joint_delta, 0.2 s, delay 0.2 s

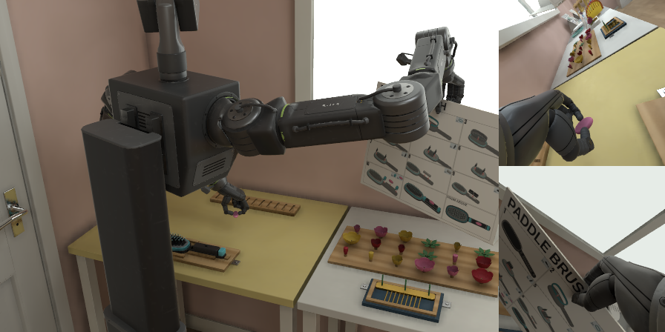R joints 121 71 -106 92 87 -68 23, 558 -402 1328, 0 0 -100, 100 0 0, 0, tips 12 30 105, 16 42 105, 4 41 103, -11 38 102, -23 41 92. L joints 19 53 -61 102 44 -31 3, 408 184 886, 0 0 -100, -70 71 0, 7, tips 14 -25 90, 15 -51 91, 5 -38 52, -9 -35 47, -18 -35 43. Torso joints 915. Base. Camera -708 -958 1758, 66 64 -40, 68 -73 -4

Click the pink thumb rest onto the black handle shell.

R501500500500499499500500t500515494i500490496m500499499r501497499l500500500 L283461663611181396819493t500490496i502510495m500500500r500500500l500500500 B500500500
